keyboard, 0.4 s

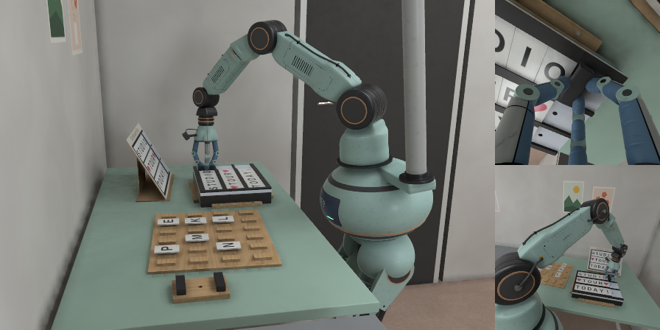R -154 469 1755, -1 100 -7, -19 7 98, 23, tips 0 -19 148, 15 12 147, -16 11 147. Base. Camera 541, 0 26 97, 100 0 0

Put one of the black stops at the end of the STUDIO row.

> z8 thumb 0 -18 4 index 4 9 1 middle -6 10 2
